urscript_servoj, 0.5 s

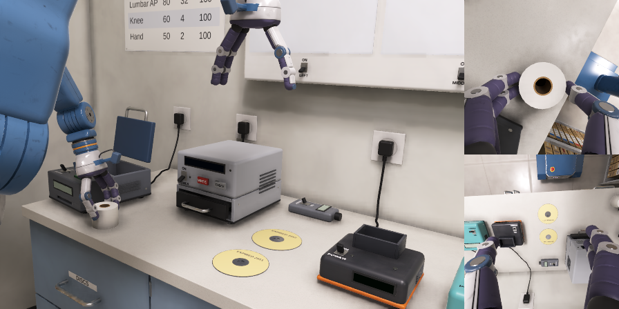R joints 161 0 78 0 -82 -90, 548 -225 382, 0 0 -100, 0 100 0, 126, tips 0 -75 146, 12 74 147, -12 74 147. L joints 134 9 106 27 -28 -6, 531 193 41, 6 -32 -95, -91 -40 8, 64, tips 0 41 146, 12 -40 147, -12 -40 147. Torso joints 735. Camera -65 -628 409, 79 57 -22, 59 -81 3
servoj([2.8187, 0.0001, 1.3642, 0.0000, -1.4377, -1.5708]) # right
rq_move(0) # right
set_thumb([0.000, -0.075, 0.146]) # right
set_index([0.012, 0.074, 0.147]) # right
set_middle([-0.012, 0.074, 0.147]) # right
servoj([2.3433, 0.1590, 1.8527, 0.4743, -0.4934, -0.1131]) # left
rq_move(127) # left
set_thumb([0.000, 0.041, 0.146]) # left
set_index([0.012, -0.040, 0.147]) # left
set_middle([-0.012, -0.040, 0.147]) # left
set_torso([0.735])

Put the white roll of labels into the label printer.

servoj([2.8173, 0.0003, 1.3626, -0.0002, -1.4387, -1.5708]) # right
servoj([2.3139, 0.1553, 1.8455, 0.5077, -0.4738, -0.1476]) # left
rq_move(173) # left
set_thumb([0.000, 0.006, 0.135]) # left
set_index([0.012, -0.007, 0.138]) # left
set_middle([-0.012, -0.007, 0.139]) # left
